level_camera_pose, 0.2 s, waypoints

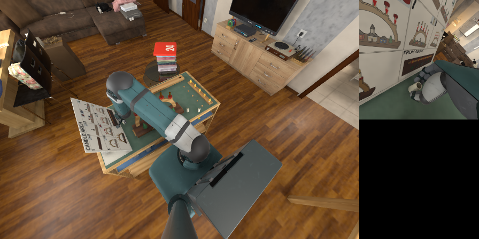R -440 825 452, 0 100 0, -83 0 56, 24, tips 15 28 124, 24 67 125, 6 67 125. Base. Camera 1624, 0 87 50, 100 0 0
R390706363500600500417500556024t500500500i500500500m500500500 B500500500

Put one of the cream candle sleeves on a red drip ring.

Rt500498501i501500500m500495500
